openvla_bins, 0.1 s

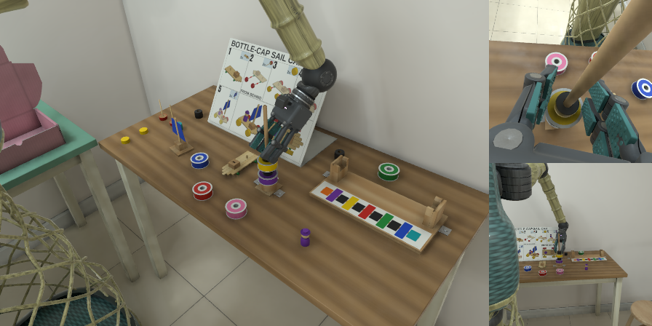R 53 -35 1006, -58 80 18, -47 -50 73, 45. Camera 721, -7 -79 -61

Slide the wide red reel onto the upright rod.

130 126 128 128 128 128 103
